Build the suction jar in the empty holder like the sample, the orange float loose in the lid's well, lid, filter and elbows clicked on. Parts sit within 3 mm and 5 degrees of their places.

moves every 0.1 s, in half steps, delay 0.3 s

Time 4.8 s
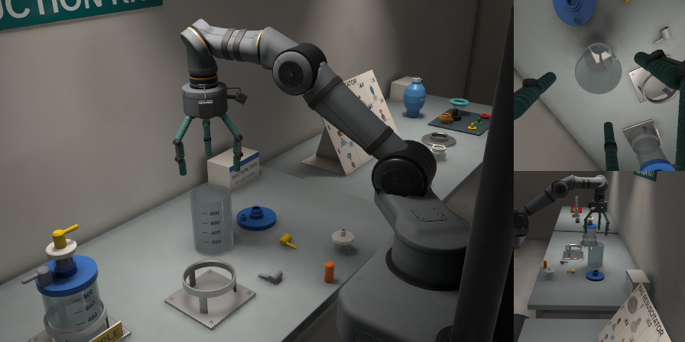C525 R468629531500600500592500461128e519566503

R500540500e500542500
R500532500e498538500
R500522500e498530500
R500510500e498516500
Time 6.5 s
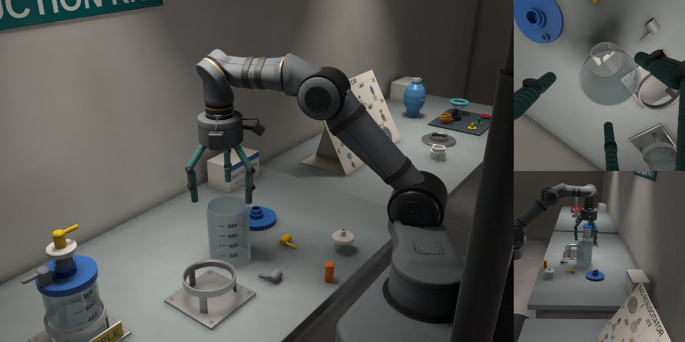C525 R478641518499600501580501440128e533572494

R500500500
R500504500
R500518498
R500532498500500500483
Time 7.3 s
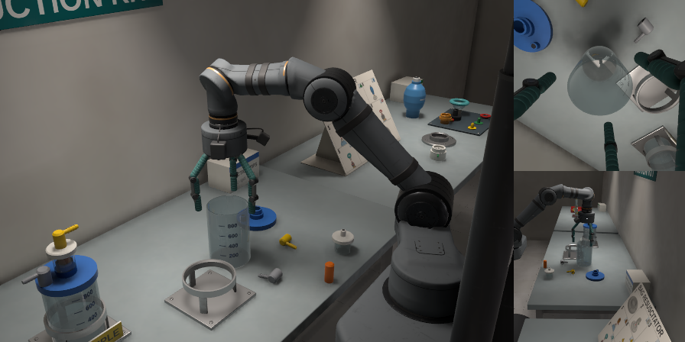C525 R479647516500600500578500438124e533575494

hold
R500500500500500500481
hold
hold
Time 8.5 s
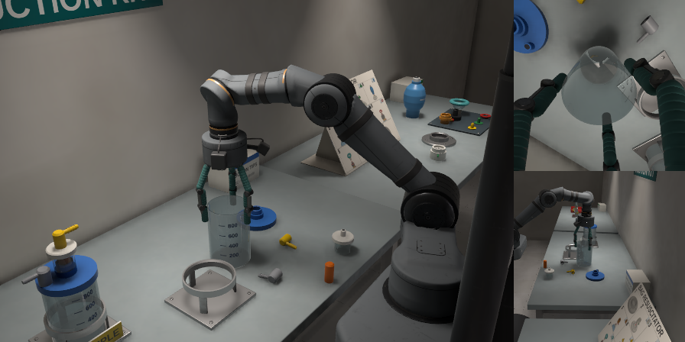C525 R479651516500600500578500438099e533576494

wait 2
R500480500500496502500
R498456498502490504500
R497434492503480506500
R496422481503470506500
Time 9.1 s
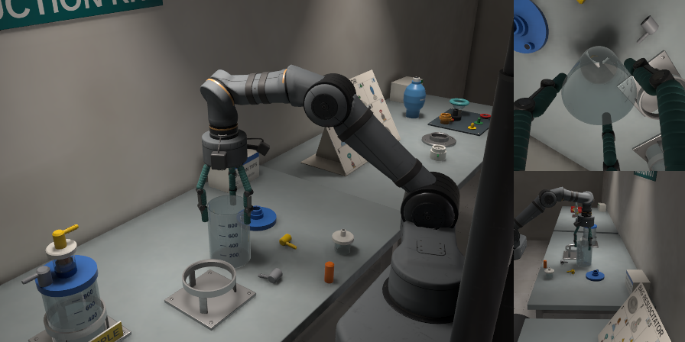C525 R479651516500600500578500438099e534575494

R492424465504464502500
R490434447502462500500
R486452430502462498500
R483468420502460498500
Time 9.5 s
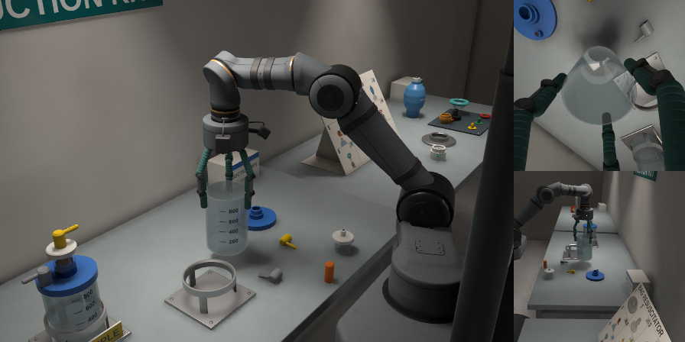C525 R478636514496600502588505453099e536568491

R483486414502460496500
R484500412500462496500e486502464
R483510416498464498500
R484518422498466498500
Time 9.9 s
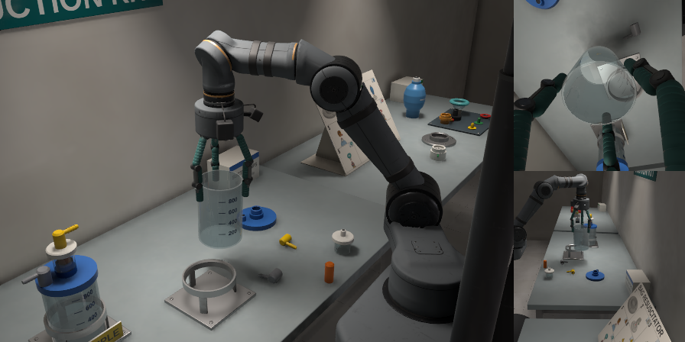C525 R475627498496600503598504480099e534565483

R488522440496472496500
R492520461496480496500
R498512484496490498500
R500502496
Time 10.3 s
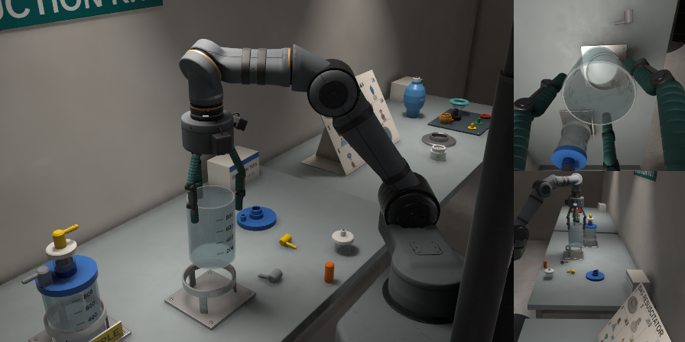C525 R471630481498600502600502507099e530566477

hold
hold
R494516499
R490532499498500500500
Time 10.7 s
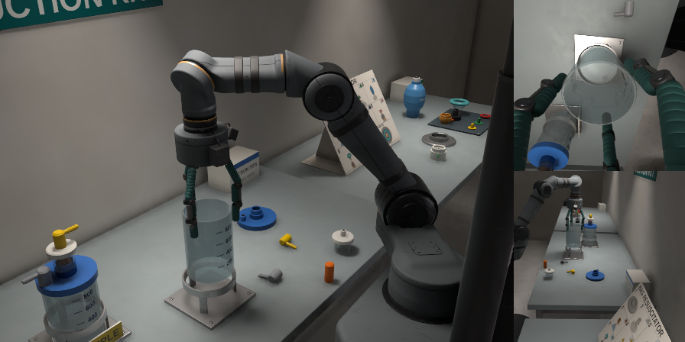C525 R471632477500600500599500514099e529566476

R494544499
R498548502
R502548500
R502546498
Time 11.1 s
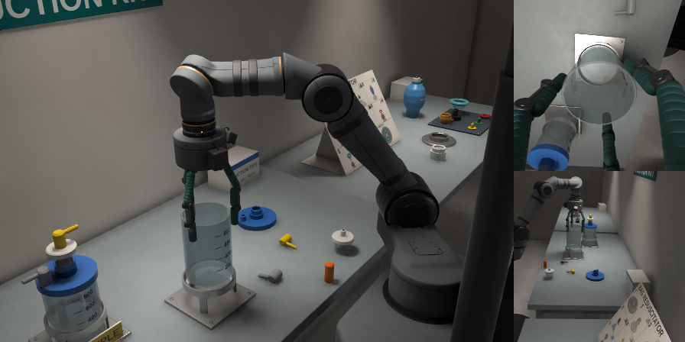C525 R469636477500600499599500513099e528568477

R500538500e502520498
R500526500e496514500
R502512500e500508500
Re500504500
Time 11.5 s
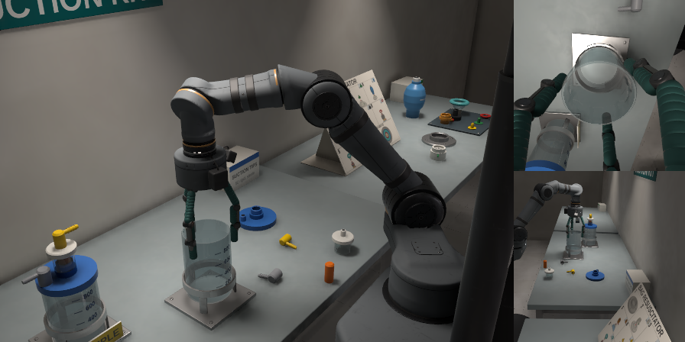C525 R469647477500600499599500514099e528572477

hold
hold
R500506502498500500515
hold
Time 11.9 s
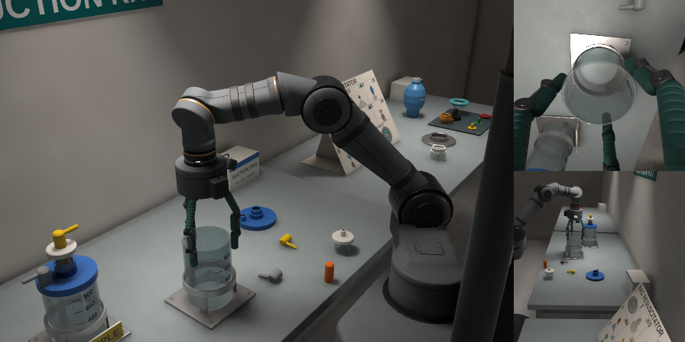C525 R469649477500600500599500514099e528572476

hold
R500498500500500500500
R500498498
hold
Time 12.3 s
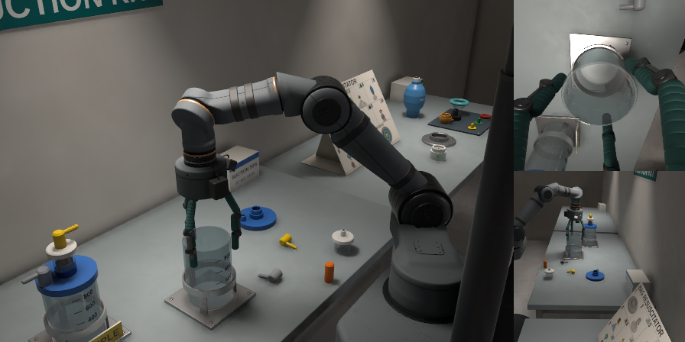C525 R469650477500600499599500514108e528573477

hold
hold
R500474500
R502448504500502500460
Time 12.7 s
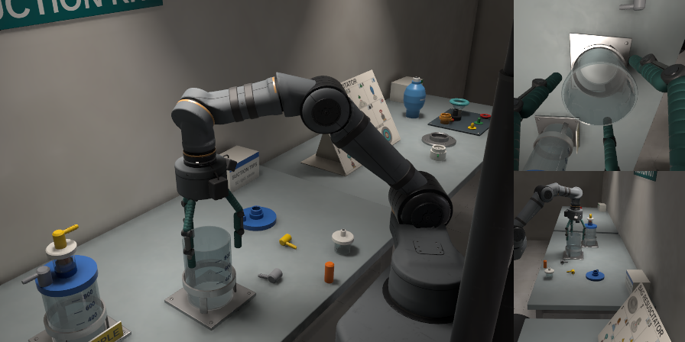C525 R469650477500600499599500513114e528573477

R504434519504512502460
R508436535505522507460
R516454556507530511460
R524476577509534513460
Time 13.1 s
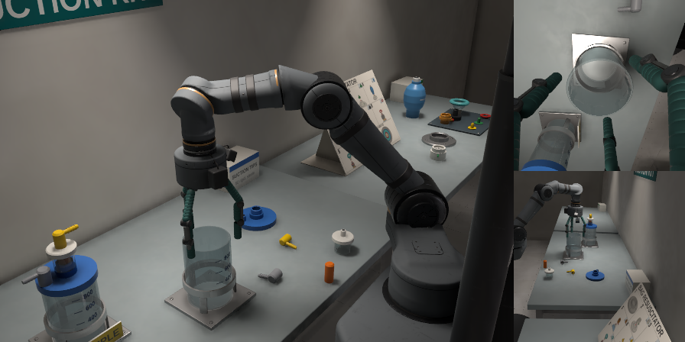C525 R470641479499600500600501510110e529569477

R527496585509534513467
R525506587508534515500
R523512587508534515500
R525514585506534515500e545508515
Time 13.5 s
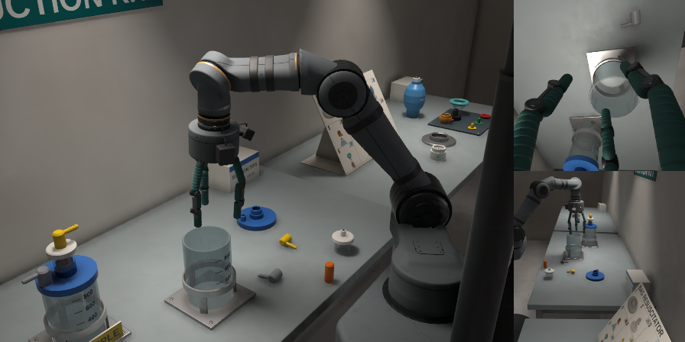C525 R474634494491599507599510486077e539565481

R525518585504536517500
R525522587500536516500
R527526587495536510500
R527530587490536503500
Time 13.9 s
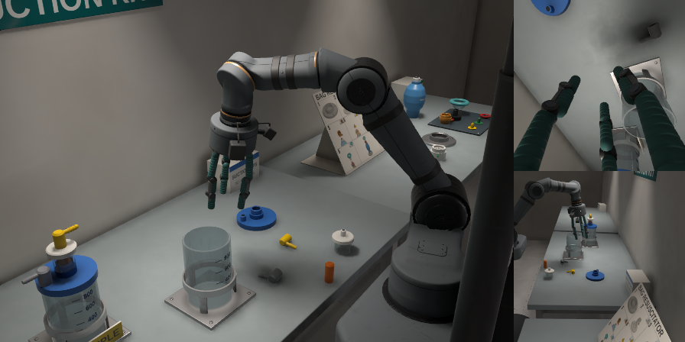C525 R479637512482597515590522462062e549566484

R525532583486534498500
R525534581487534494500
R526536579487534493500
R526540579487536491500e473542561
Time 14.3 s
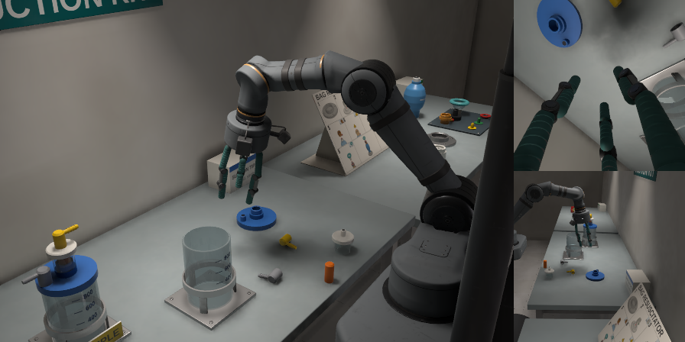C525 R486643531483598513576522438062e550570493

R526544577489536491500
R524548573491536491500
R521554569491536491500
R518556560491534491500
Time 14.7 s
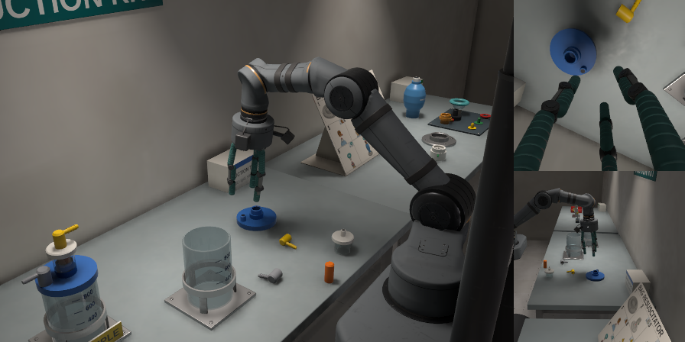C525 R491652548491599506558510419062e544578507

R514550542495526491500
R508540521499518494500
R503522506500510498500
hold
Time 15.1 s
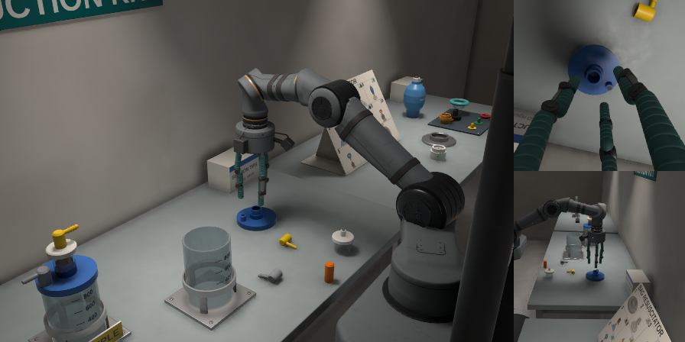C525 R496664560499600500536500407062e538587519

hold
hold
R496518500
R496538502500498500488
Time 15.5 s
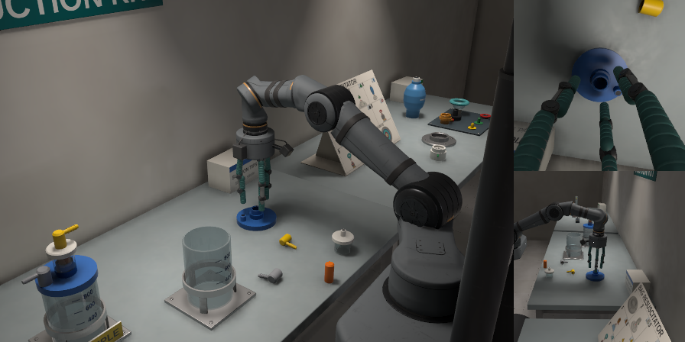C525 R496666561500600500532500405062e537589520

R496546500
R498540500
R500522500
hold
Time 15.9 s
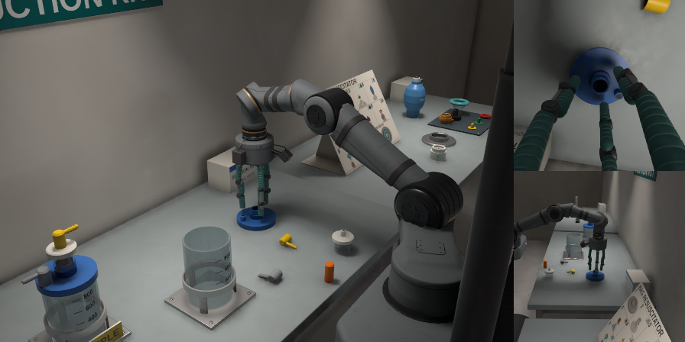C525 R495673561500600499533499406057e536592520

R500500500
R500500500502500500470
hold
R500500500500500500500
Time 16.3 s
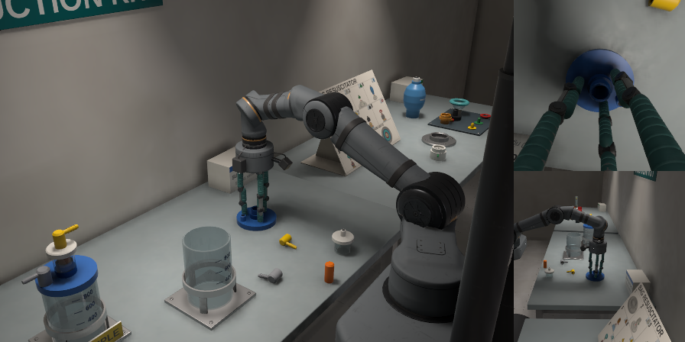C525 R495676561500600500533500406049e536593520

hold
R500500500
hold
hold
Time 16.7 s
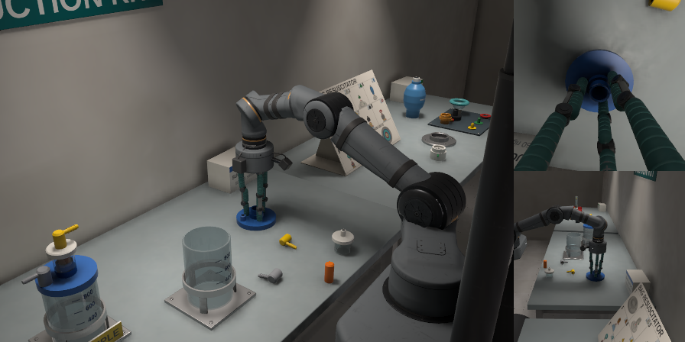C525 R495676561500600500533500406038e536593520

hold
hold
hold
R500478500502500502500e509496495
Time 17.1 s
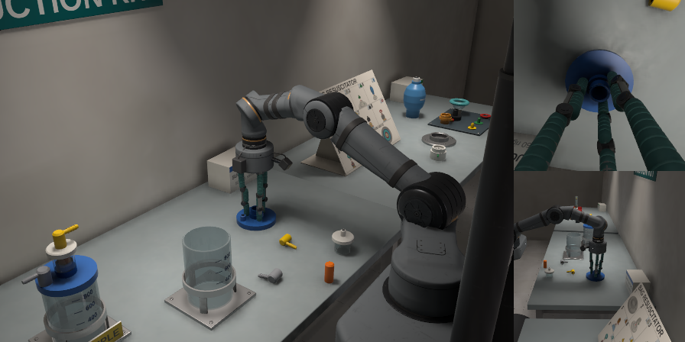C525 R495676561500600500533500406037e536593520

R498452496504498504500
R494426483511494509500
R489414469519492514500
R483412450522490519500
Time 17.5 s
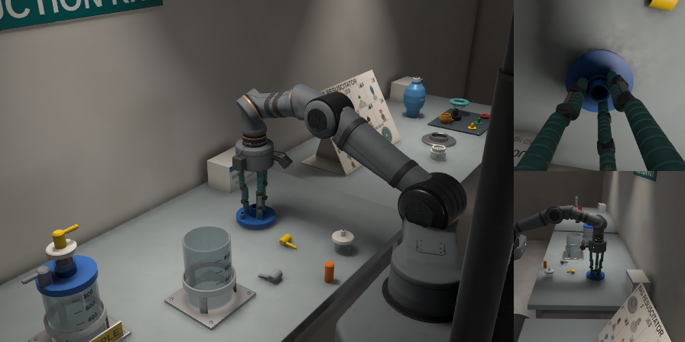C525 R495671561498600502534502406037e538591519

R479420437522490519500
R476430427518490516500
R472438421515490512500
R473442415507490509500e525470438
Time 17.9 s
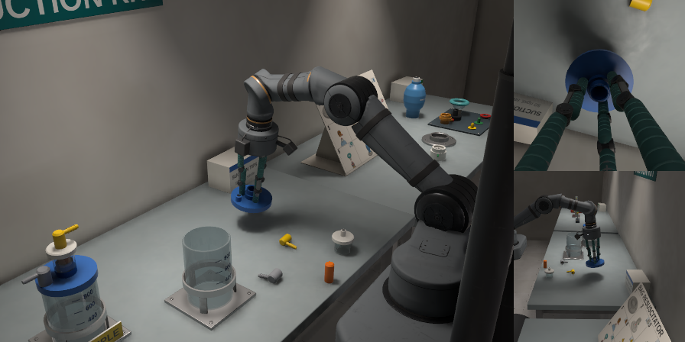C525 R492653552485597517538522410037e549578503

R474448411500490504500
R472454408496490502500
R470460408494490499500
R470464404494490499500
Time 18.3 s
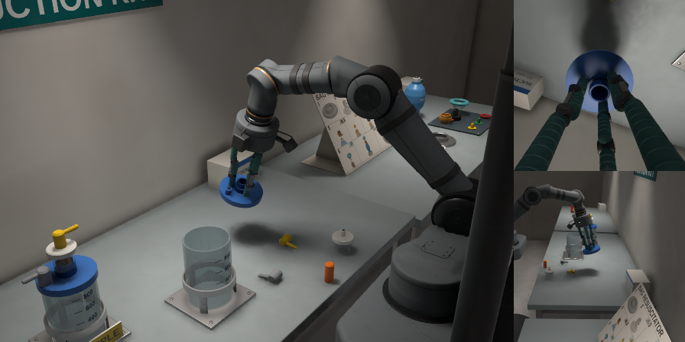C525 R486640534477595523543531415037e555570490

R470466402494490501500
R472470402494490499500
R472476402493490493500e470500477
R471484400490490483500
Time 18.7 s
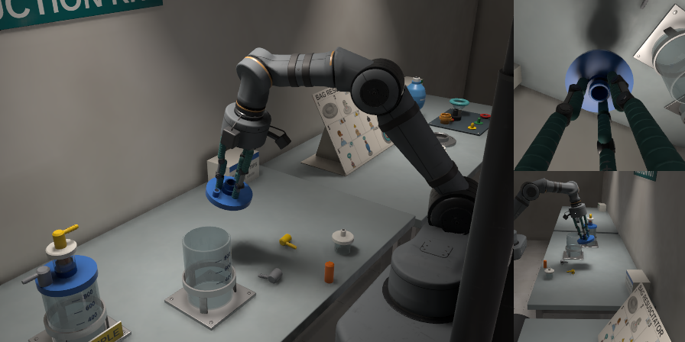C525 R479632513475595518549528417037e554566482

R471490398486490476500
R470502402485490472500
R476514409485490472500
R483526434488492479500
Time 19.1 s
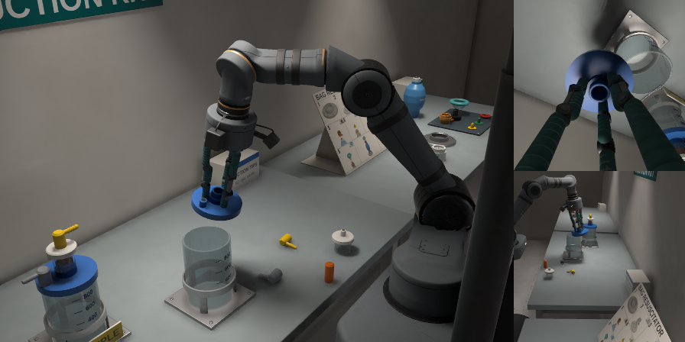C525 R473628492484598509557517419037e543566479

R492530465493496487500
R499520488
hold
R500500498
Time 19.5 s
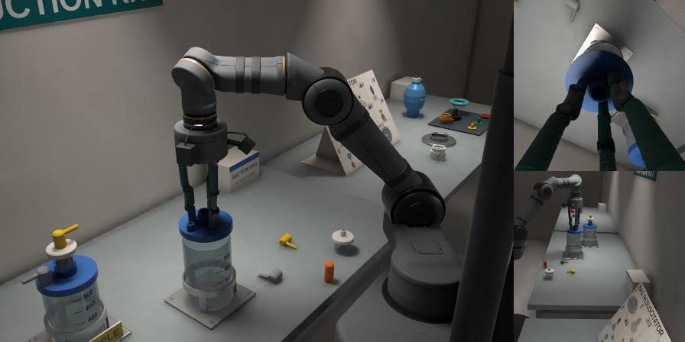C525 R469633477500600500563500422037e527569476

hold
R500502500
R500512502
R502522502
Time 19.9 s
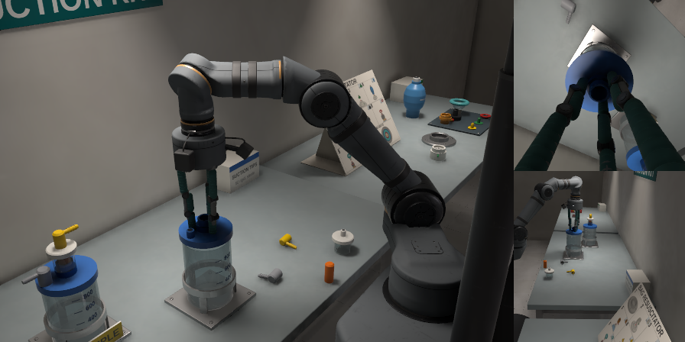C525 R469634476500600500563500422037e527570476

R502524502
R500520500
R500512500
hold
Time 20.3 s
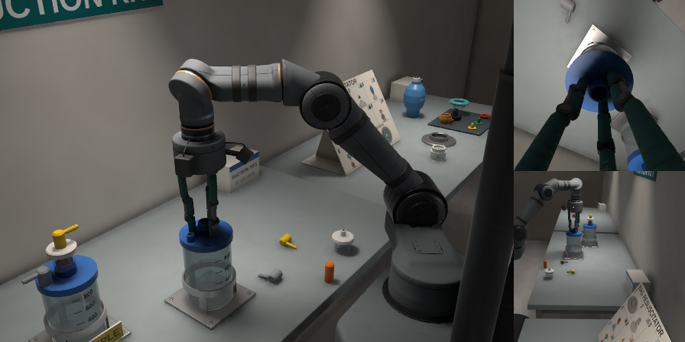C525 R469637477500600500563500422037e528571476

hold
R500512500e498512500
R500520500
R500526500
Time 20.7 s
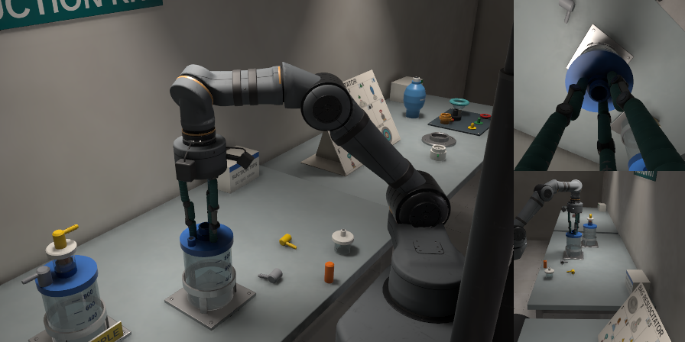C525 R469639477500600500563500422037e528571476

R500528500
R500530500
R500528500
R500516500
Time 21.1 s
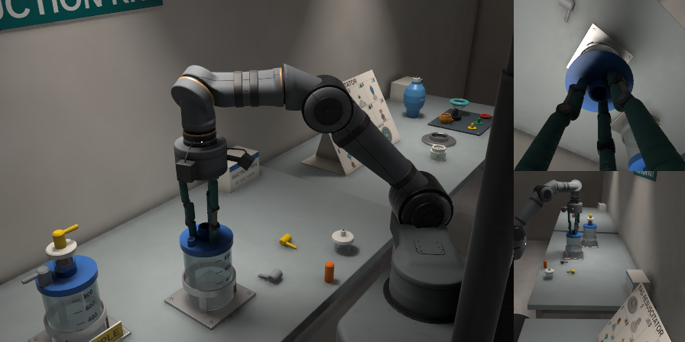C525 R469639477498600500563501422037e528572476

R500506500
R500496500
R500490498
R500488498
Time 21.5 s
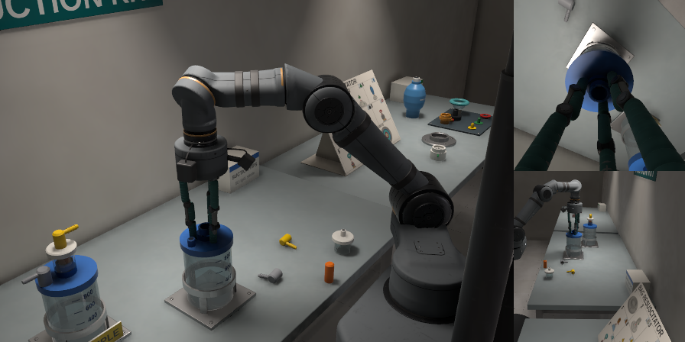C525 R469639477498600500563501422037e529572476

hold
hold
hold
R500504500
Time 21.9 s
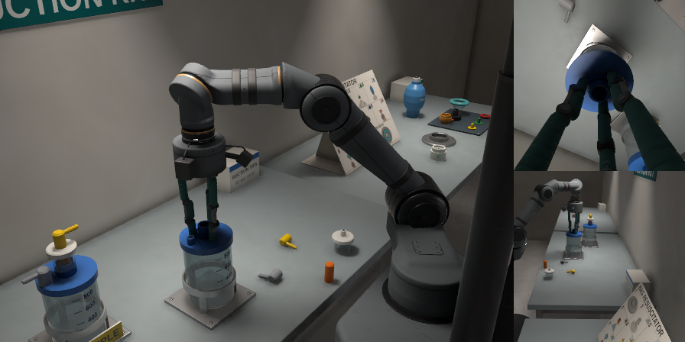C525 R469637477500600500563500422037e528571476

R500508500
R502508500
R502504500500500500513
hold
hold
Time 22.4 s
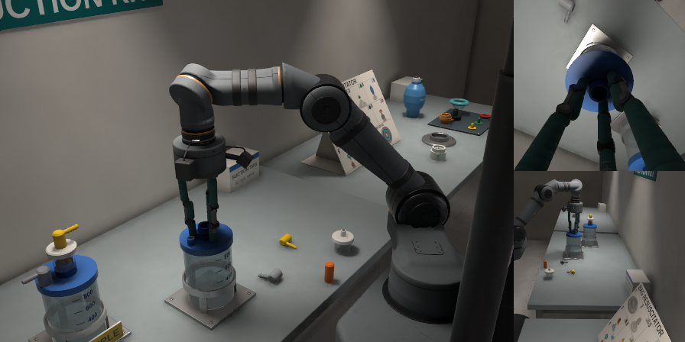C525 R469639477500600500563500422037e528572476

R498502502
hold
hold
R500478500
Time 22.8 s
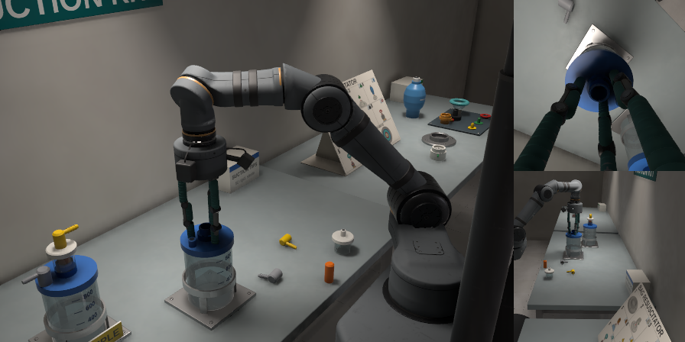C525 R469639477500600500563500422050e528572476

R504454500502500500492
R524442505505502509500
R551446514510508517500
R580474523514510524500
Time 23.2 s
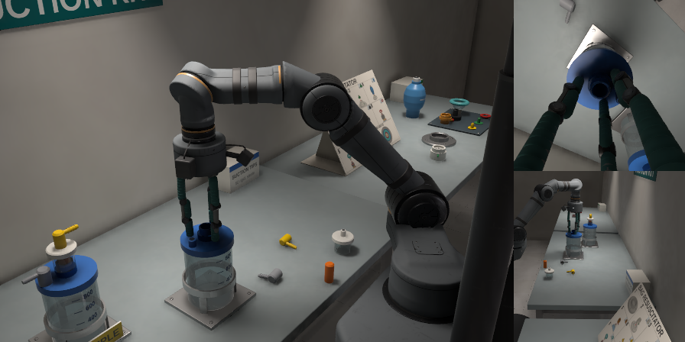C525 R470634477500600500563500422049e528570476

R594506524513510526500
R596530521512512521500e653456477
R596540521510512515500e631456484
R596548523508512505500e601466495
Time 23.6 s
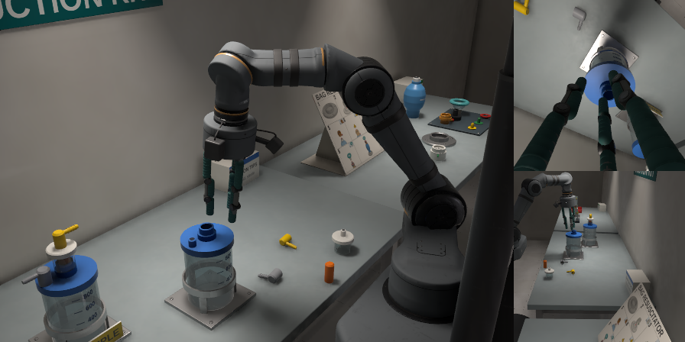C525 R485629481484598510556517419042e555562473

R596550523504512496500e572478502
R594554522503512492500e558486506
R592558522499512492500
R592562520491512487500
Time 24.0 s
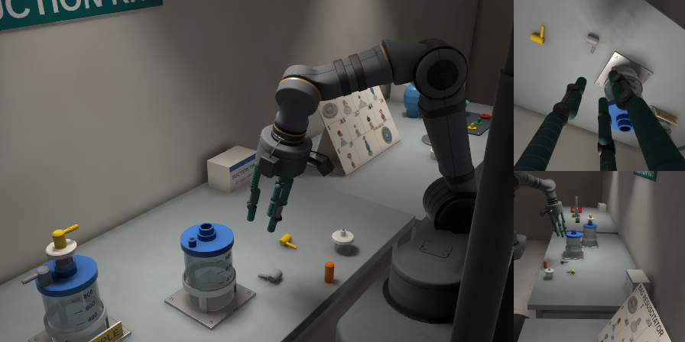C525 R505638485478596518547526416042e579554471

R591562516484512482500
R585564515478510479500
R577564512476510479500
R557554508482508484500
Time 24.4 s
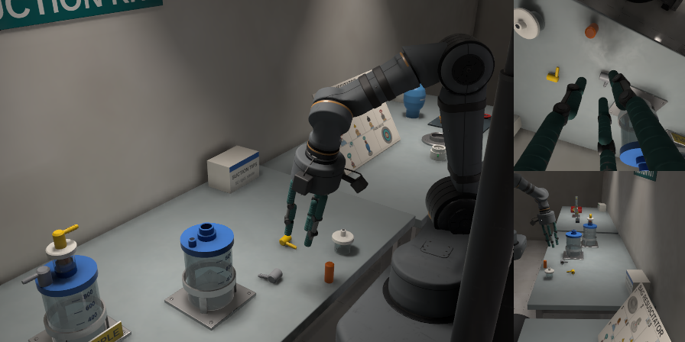C525 R524651489487598514541518411042e586553471

R536542506489506489500
R516522502
R504508500
R500500498500500498500
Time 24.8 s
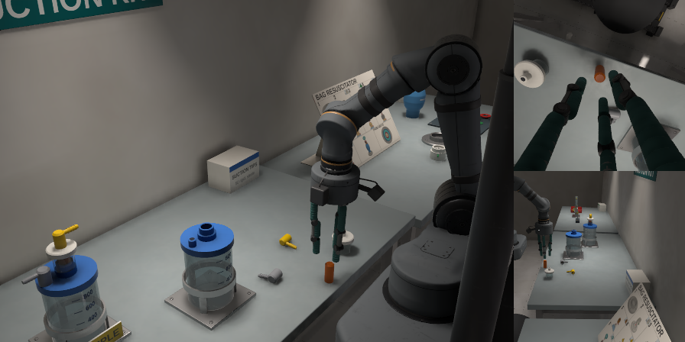C525 R537663492499600500537501407042e582554474

R500500500
R498500502500500500500
hold
R500502500
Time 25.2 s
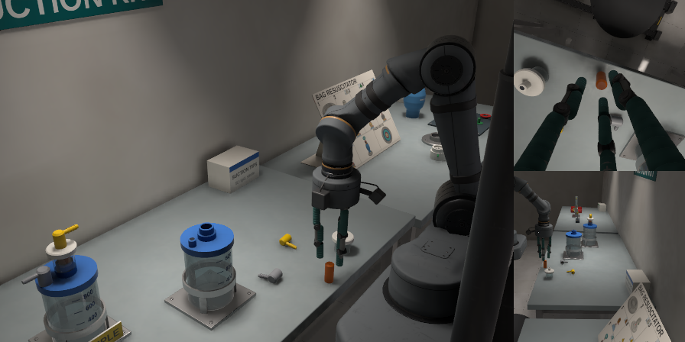C525 R538664491500600500536500407042e581554474

R496514498
R490526497500500500489
R492530499
R496528500
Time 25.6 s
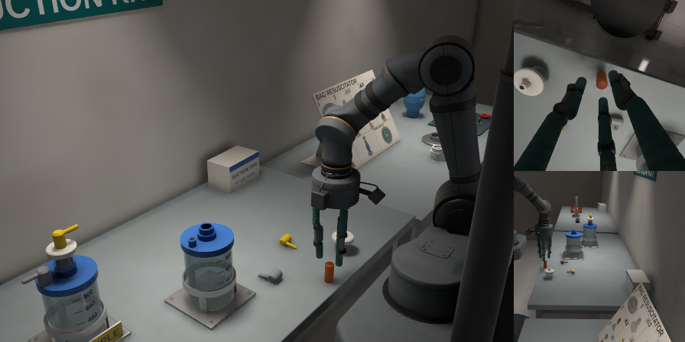C525 R537665491500600500536500407042e580555475

R500516500
hold
hold
R500500500500500500483
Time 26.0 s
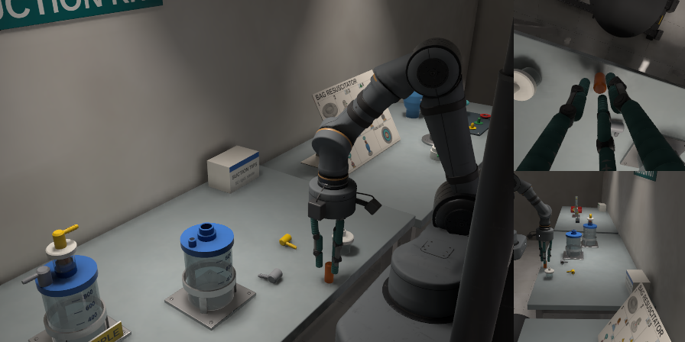C525 R536670491500600500537500407031e576556476

hold
hold
hold
hold
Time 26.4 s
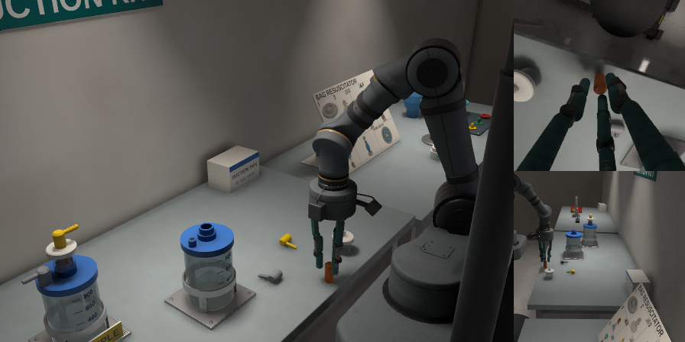C525 R536670491500600500537500407025e576556476

hold
hold
hold
R496478500502502502500
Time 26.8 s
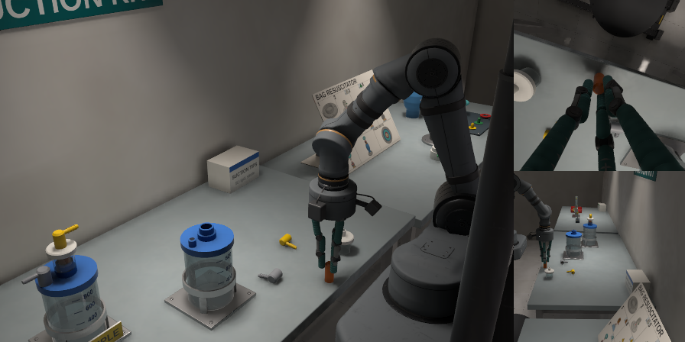C525 R536670491500600500537500407019e576556476

R488454499506504505500
R466434494513508511500
R443424490518512518500
R427422488520514520500
R421426487518514520500e507498487
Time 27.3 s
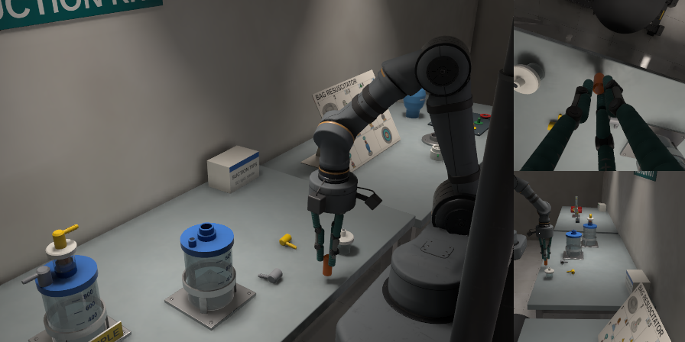C525 R533662491495600505533506406019e582554473

R417428485510514517500
R416430481500514514500
R411432482495512511500
R411436482493512509500
